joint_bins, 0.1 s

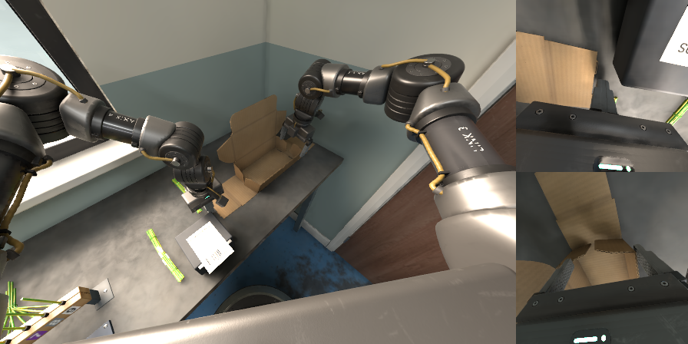R joints 100 23 -112 69 -67 14 16, 660 -239 73, 12 9 -99, -84 -52 -15, 109. L joints 103 12 -119 115 -61 2 43, 434 107 20, 0 1 -100, -54 84 1, 0. Torso joints 661. Base. Head -9 49. Camera 122 -12 554, 65 -10 -76, -15 -99 0

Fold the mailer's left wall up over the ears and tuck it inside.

128 128 128 128 128 128 128 255 128 127 128 126 128 128 127 1 128 128 128 128 128 128
